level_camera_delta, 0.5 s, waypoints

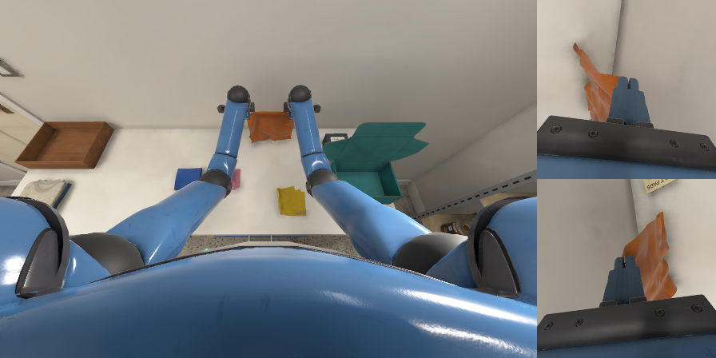R 109 613 665, 0 83 56, -1 56 -83, 2. L -104 612 664, 0 83 56, 0 -56 83, 2. Base. Head 0 63. Camera 842, 0 89 45, 100 0 0

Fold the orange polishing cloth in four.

R500541459495500500499 L496540460494500500501 B500500500
